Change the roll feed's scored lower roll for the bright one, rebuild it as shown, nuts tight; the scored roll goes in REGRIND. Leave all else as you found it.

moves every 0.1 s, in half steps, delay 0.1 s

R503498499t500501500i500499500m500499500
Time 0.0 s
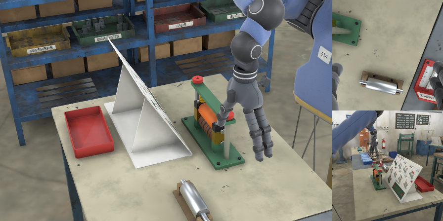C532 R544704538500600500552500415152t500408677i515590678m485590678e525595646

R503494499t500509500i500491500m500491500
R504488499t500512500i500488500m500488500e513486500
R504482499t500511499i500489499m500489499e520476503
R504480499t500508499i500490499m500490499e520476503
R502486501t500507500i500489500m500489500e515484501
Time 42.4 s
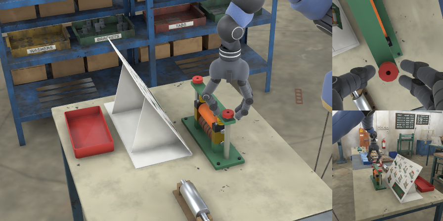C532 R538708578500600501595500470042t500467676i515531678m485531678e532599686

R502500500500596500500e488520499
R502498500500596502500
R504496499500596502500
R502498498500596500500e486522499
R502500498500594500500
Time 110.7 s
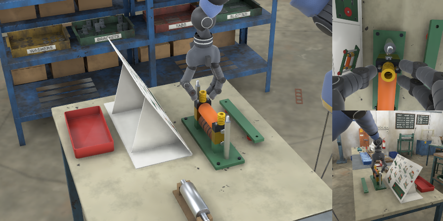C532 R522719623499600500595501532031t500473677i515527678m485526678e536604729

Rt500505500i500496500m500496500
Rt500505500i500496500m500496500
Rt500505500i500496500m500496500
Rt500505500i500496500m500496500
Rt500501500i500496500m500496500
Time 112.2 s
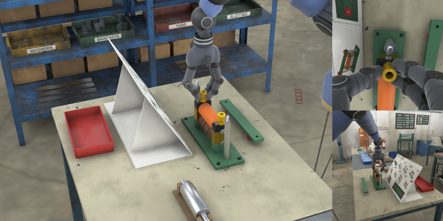C532 R522719623499600500595501532012t500481676i515516678m485516678e536604729

R502460500
R501436504
R501432515e527476518
R497444530
R493464550502500500500
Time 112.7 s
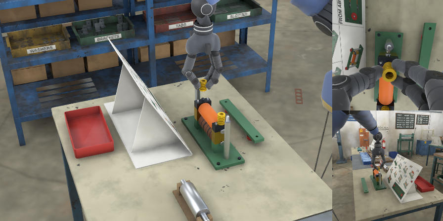C532 R522705627499600500595501532012t500481677i515516678m485516678e542599734

R486484571
R488502573e516526567
R491514559e510526554
R493532550e502530544
R493554550e494542544
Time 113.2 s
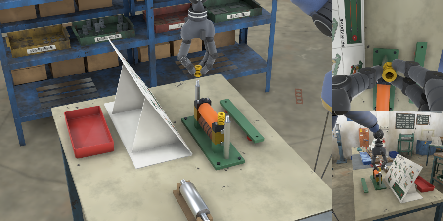C532 R518706643499600500595501532012t500481677i515516678m485516678e546605750

R492568552e491554547
R492574556e493560550
R491578557e495560550
R492578556e497562551
R492578554e498562547
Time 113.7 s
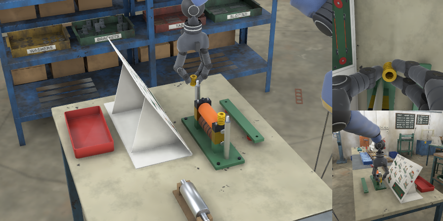C532 R515726658500600500595500532012t500481677i515516678m485516678e544620762

R493580550e499560543
R495572540e498552534
R499558522e495540521
R502540509e493528511
R502524502e495518505
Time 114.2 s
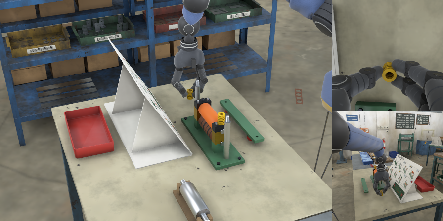C532 R513746669500600500595500532012t500481677i515516678m485516678e543632769

R502512500e497512503
Re501506504
hold
R502498498
hold
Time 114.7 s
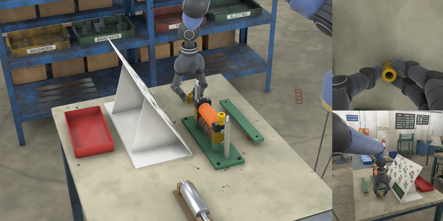C532 R513749669499600501595500532013t500481677i515517678m485516678e543632769

Rt500504499i500497499m500496499
Rt500499500i500499500m500499500
Rt500498500i500501500m500502500
Rt500497500i500503500m500503500
Rt500497500i500504500m500504500
Rt500493500i500509500m500509500
Rt500493500i500508500m500509500
hold
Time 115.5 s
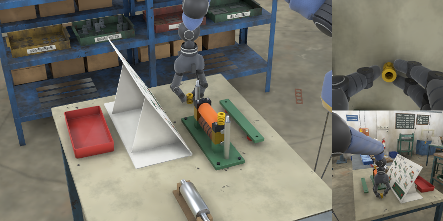C532 R513749669499600501595500532026t500474677i515523678m485522678e543632769

Ri500503500
hold
hold
hold
R502484498t500499499i500502500m500502500
R502468498
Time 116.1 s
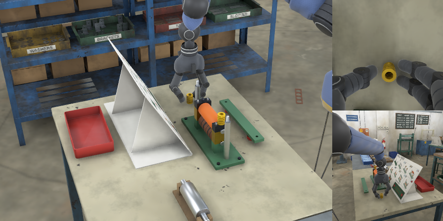C532 R512747669499600501595501532035t500471677i515528678m485528678e543632769

R502444498t500499500
R504426501e518478510
R503420495e518470504
R505424487e512468494
R509424469e506460481
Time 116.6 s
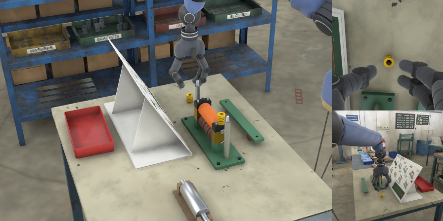C532 R513728667499600500595501532037t500470677i515529678m485529678e547625770

R514418454e502450466
R517416444e501444457
R518416440e502444455
R520420437e501446451
R519424433e502448447
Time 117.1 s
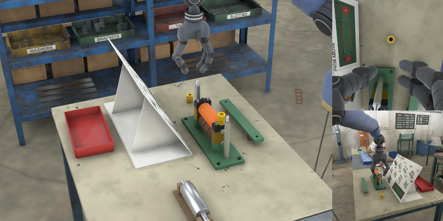C532 R517708653499600501595501532037t500470677i515529678m485529678e548608757

R521436425e497452440
R525448415e493456433
R527468408e486464425
R526488403e479474421
R526500401e477482419
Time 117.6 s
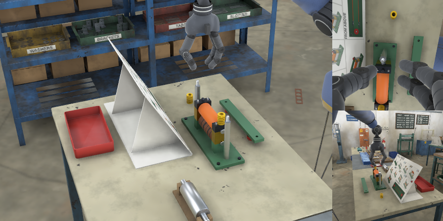C532 R524697626499600501595501532037t500470677i515529678m485529678e546595735

R528506402e477488419
R528508402e477492419
R526508401e478494417
R528516404e476500415
R527524408e478506417
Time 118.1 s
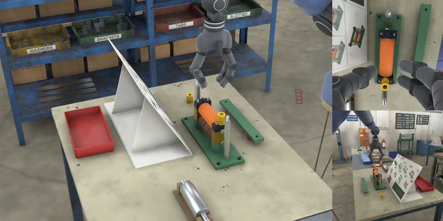C532 R531700602499600502595500532037t500470677i515529678m485529678e541591709

R522542419e474518426
R516558438e470530442
R510564465e469536466
R505562489e470536487
R502546500e478528499
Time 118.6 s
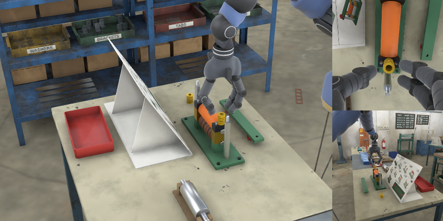C532 R534715588499600501595500532037t500470677i515529678m485529678e535597694

R502528502
R502510500
hold
hold
Rt500505500i500496500m500496500
Ri500495500m500495500
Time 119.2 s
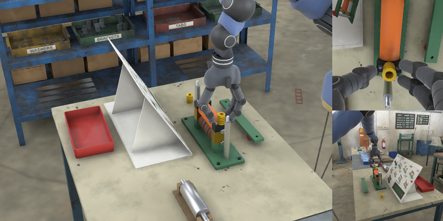C532 R534719588499600501595501532035t500471677i515529678m485529678e533599694

Rt500506500m500495500
Rt500506500i500495500m500495500
Rt500505500i500495500m500495500
Rt500505500i500495500m500495500
Rt500505500i500495500m500495500
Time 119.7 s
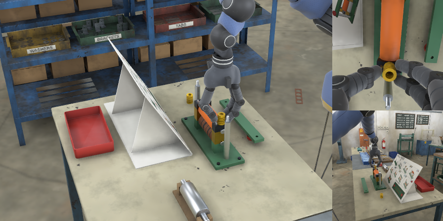C532 R534719588499600501595501532019t500480677i515521678m485521678e533599694

Rt500505500i500495500m500495500
Rt500501500i500495500m500495500
Rt500503498i500499499m500498499
Rt500506497i500497498m500496498
Rt500510496i500495498m500495498
R504496499i500494498m500494498
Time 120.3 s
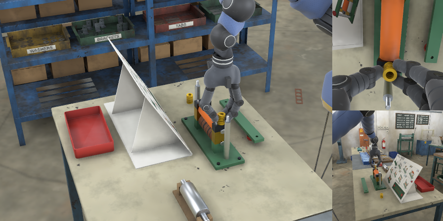C532 R534719588499600501595501532013t500482676i515518678m485518678e533599694

R504486499
R502470498m500493497
R502450498
R505436495
R508436481e522470493
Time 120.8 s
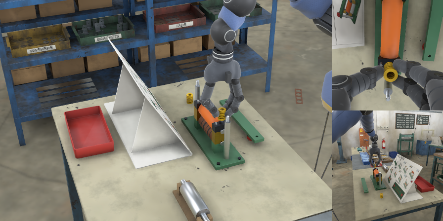C532 R534712588499600500595501532012t500483676i515518678m485518678e536595695

R512444464e520472474
R517466442e512484447
R521486427e506494430
R520504431e498502434
R519516443e494510445
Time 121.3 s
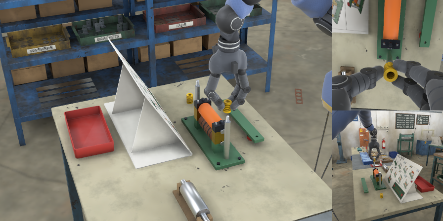C532 R538703573499600501595500532012t500483676i515518678m485518678e540590681

R517538453e484524451
R514558456e478536450
R514574454e473544445
R515582452e474548441
R515584450e475550439
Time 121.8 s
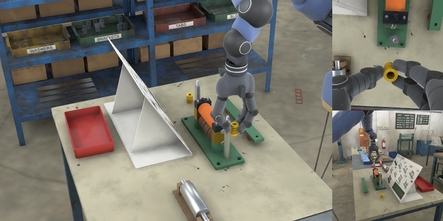C532 R542718561499600501595500532012t500483676i515518678m485518678e536599665

R515586452e477554439
R516586454e478556442
R513584460e479556446
R510570474e482548461
R507554487e484538478
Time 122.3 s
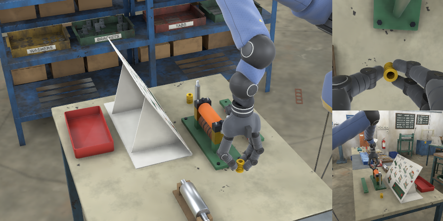C532 R545742549499600501595500532012t500483676i515518678m485518678e531612649

R503534497e488526491
R502518500
R502508500
R502500498
Ri500493497m500494498
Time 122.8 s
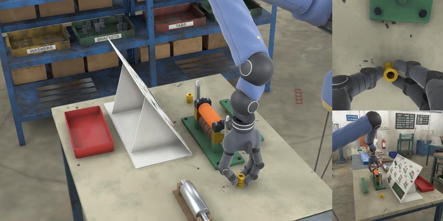C532 R545749549499600501595501532012t500483676i515518678m485518678e530615647

hold
Rt500506498i500495498m500495498
Rt500502500i500499500m500498500
Rt500499500i500501500m500501500
Rt500498500i500503501m500502500
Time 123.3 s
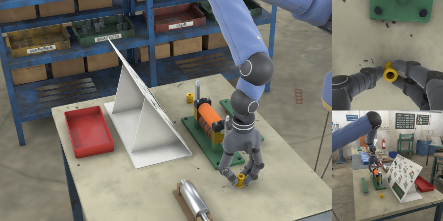C532 R545749548499600500595501532014t500482677i515518678m485518678e530615647

Rt500497499i500504500m500503499
Rt500496500i500505500m500504500
Rt500491500i500508500m500509500
Ri500505500m500507500
Ri500503500m500504500
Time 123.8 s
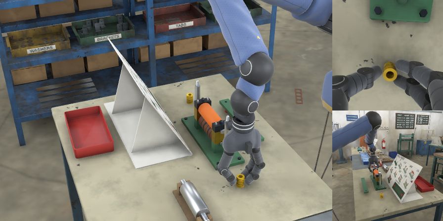C532 R545749548499600500595501532028t500475677i515526678m485525678e530615647

hold
Rt500499500
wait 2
R502486498t500491500i500509500m500509500
R502470498t500484500i500516500m500516500
R504448501t500486500
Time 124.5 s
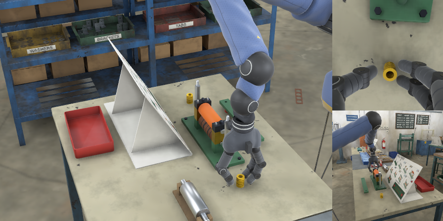C532 R545746548499600500595501532049t500463677i515534678m485534678e530614648

R503432503e514464518
R499422514500504500500m500503500e516458530
R494418525500508500500e515460542
R492414537500510500500e512460554
R490410545502510500500e513458560
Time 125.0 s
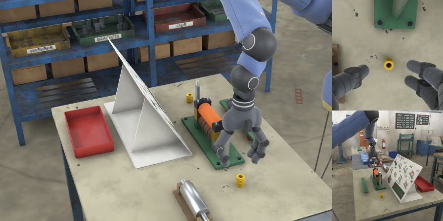C532 R544725554499600500596501528065t500456677i515543678m485543678e534602659

R491412551502510498500e515458563
R489416557502510498500e516462567
R486424564502510500500e514468575
R483436574502510500500e513476579
R482460582502510500500e503490585
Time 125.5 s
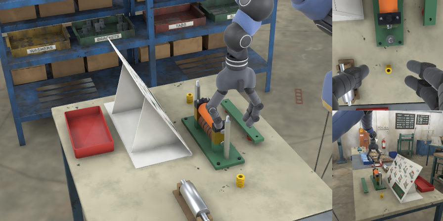C532 R539704571499600500598501518065t500456677i515543678m485543678e539592680

R479486585502510498500e496504583
R482516570502508498500e488514563
R490538545502506500500
R498562520
R501578504
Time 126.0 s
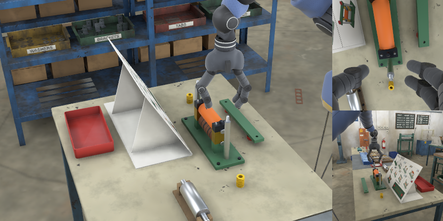C532 R535708586499600500599501512065t500456677i515543678m485543678e535596694

R502578498e470542487
R502566498e476534488
R504546501e481526494
R504526501e486520499
R502510498e493512503
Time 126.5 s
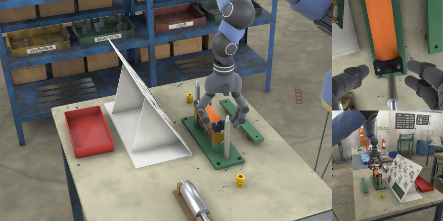C532 R535727587499600501599501512065t500456677i515543678m485543678e529604691

R502500498e497506503
Re497504503
hold
Rt500504500i500496500m500496500
Rt500512500i500488500m500488500
Rt500512500i500488500
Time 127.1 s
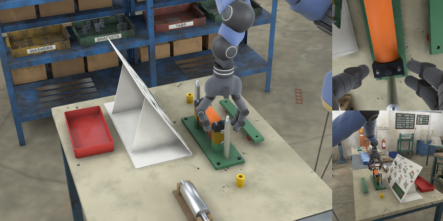C532 R535727587499600500599501512057t500460677i515539678m485539678e529604691

Rt500512500i500488500m500488500
Rt500505500i500500499m500488500
Rt500503499i500497499m500500499
Rt500507498i500493498m500500499
Rt500511496i500488497m500498498
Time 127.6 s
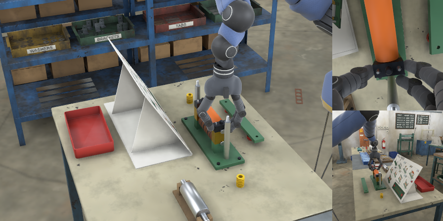C532 R535727587499600500599501512043t500467677i515536678m485528677e529604691

R504496499t500512497
R504484499t500512497i500487498m500495499
R504470499
R504454499
R504444499i500487497e516476512
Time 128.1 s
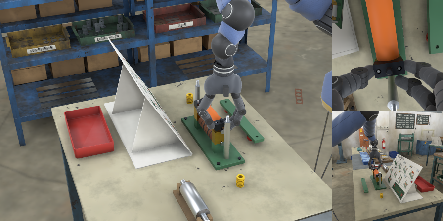C532 R535722587499600500599501512039t500468677i515536679m485523676e531602692

R504440501e520472513
R502440498e520472511
R502440498
R505442495
R522456484
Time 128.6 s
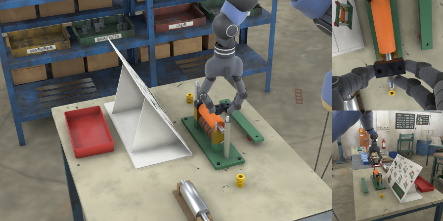C532 R535706586499600500599501512038t500469676i515536679m485522676e537594695

R542472468
R560488452e507490452
R572502443e505492440
R567506447e502498445
R552508460e499504459
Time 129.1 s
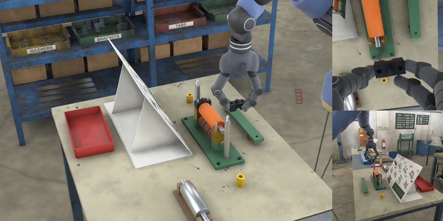C532 R549704576499600501599501512038t500469676i515536679m485522676e539591681

R537522471e491514467
R532544476e483524465
R532568476e475536457
R532584474e470546452
R532594474e471552448
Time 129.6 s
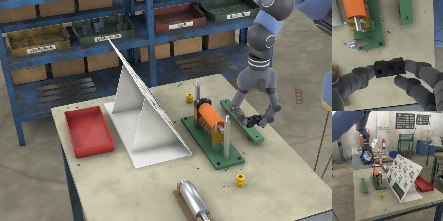C532 R558717568499600501599501512038t500469676i515536679m485522676e536597669

R530594476e473556447
R530594478e473558447
R527590481e475558449
R519576488e478550462
R512558492498500500500t500510497i500485496e483540476
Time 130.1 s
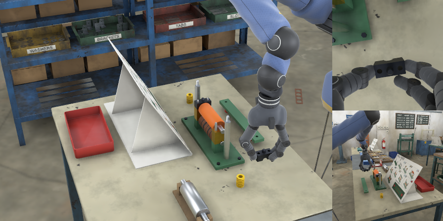C532 R566745562499600501599501512038t500469676i515536679m485522676e530611654

R507538497e489528487
R504520501
R502506500
hold
hold
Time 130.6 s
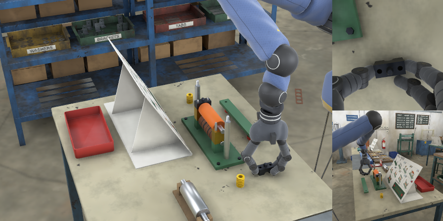C532 R567751562499600500599501512038t500469676i515536679m485522676e528615652

Rt500505499i500492499
R502498498t500499500i500499500
Rt500498500i500501500m500502500
Rt500497500i500503500m500503500
Rt500497500i500504500m500505500
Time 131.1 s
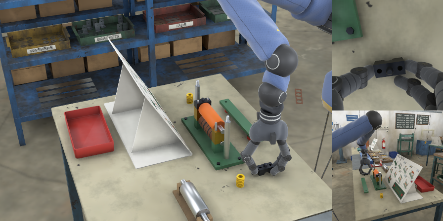C532 R567751562499600500599501512043t500466677i515539679m485524676e528615652

Rt500492500i500508500m500513501
Rt500492500i500506500m500514502
Ri500502500m500512502
Rt500497500i500498499m500507501
hold
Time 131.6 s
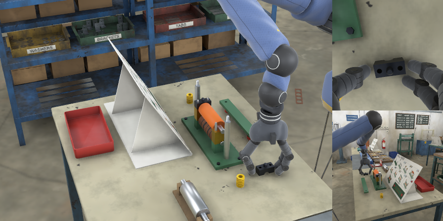C532 R567751562499600500599501512061t500458677i515543678m485540678e528615652

Rm500502500
Ri500499500
hold
Rm500501500
hold
R502490498t500498500i500501500m500502500
R502478498
R502456500
R502432500
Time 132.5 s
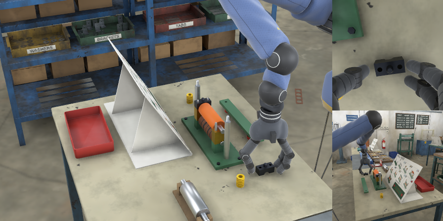C532 R566746562499600500599501512064t500456677i515542678m485542678e529612654

R499414506500498500500e521450533
R493404513500492500500e527442545
R487400522502488500500
R484400527502488500500
R481402531502488500500
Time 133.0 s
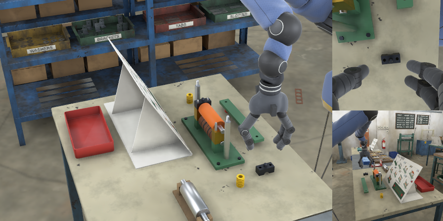C532 R563721566499600500598501519065t500456677i515543678m485543678e536598667

R481408531502488498500e528454560
R481424531502490498500
R481444531502492500500
R472466541502492500500
R460480559502492500500
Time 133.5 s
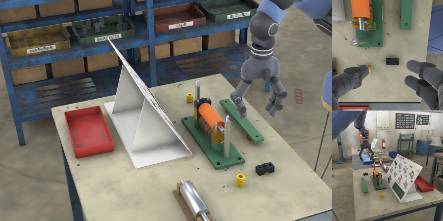C532 R558703574499600500596501528065t500456677i515543678m485543678e541589683

R448490574500490500500e498502584
R444494584500488500500
R444496586502488502500
R444500586502488502500e500516584
R442498585502488500500e504514583
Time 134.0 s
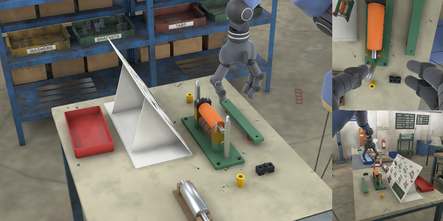C532 R540702598500600500592501539065t500456677i515543678m485543678e540592707

R442496585502488500500e506516581
R444500584502488502500e505520577
R444506584502488502500e506524575
R451516571502490500500
R466528552502492502500
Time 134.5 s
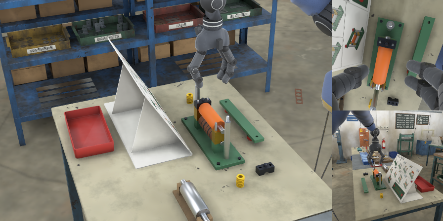C532 R524703621500600499587500549065t500456677i515543678m485543678e541598729

R481548529503494503500
R496568509e476532499
R500576498e473532492
R502570498e474534496
R504556499e478532499
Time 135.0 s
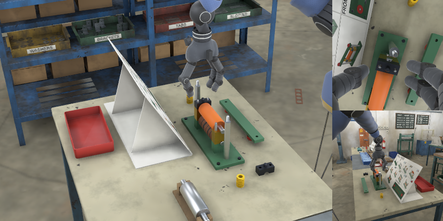C532 R521721625500600501586500551065t500456677i515543678m485543678e536606729

R504536501e485524503
R502516498e491514504
R502504498e495508505
Re497506505
hold
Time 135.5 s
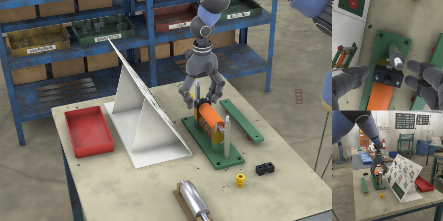C532 R521727625499600501586500551065t500456677i515543678m485543678e534608729

hold
Rt500508500i500492500m500492500
Rt500512500i500488500m500488500
Rt500512500i500488500m500488500
Rt500512500i500488500m500488500
Rt500501500i500493500m500499500
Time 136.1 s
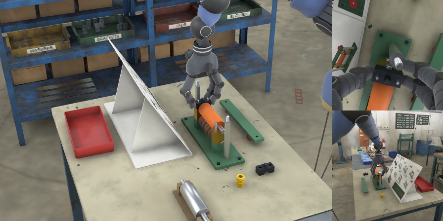C532 R521727625499600501586500551043t500466678i515528678m485534679e534608729

Rt500505498i500500499m500496498
Rt500509497i500499499m500492498
Rt500513496i500497498m500489497
R504490499
R504478499t500512497i500496499m500487498
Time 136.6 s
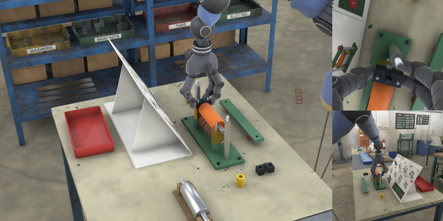C532 R521726625499600501586500551040t500467676i515524676m485535678e534608729

R504460499
R504446499t500512497e518480512
R504440501m500487497e520476511
R504440501500500500500e518478510
R502440498e517480508
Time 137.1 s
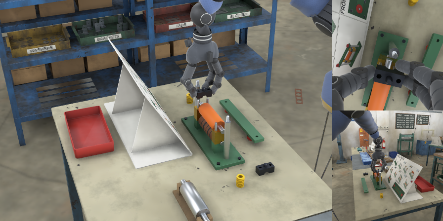C532 R521714625499600500586501551039t500468676i515523676m485536679e539602731

R502442498e517480506
R508450512e519486517
R517464533e520496537
R526480557e521510562
R535498580e522526583
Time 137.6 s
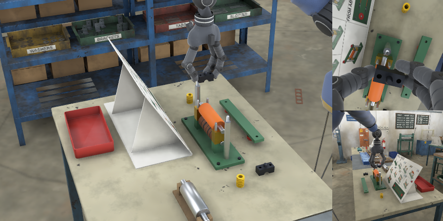C532 R525703635499600500586501551038t500468676i515523676m485536679e544600740

R538512586e523536589
R535520580e519540580
R530534566e512544566
R525552555e502552556
R525568553t500510497m500485496e498560553
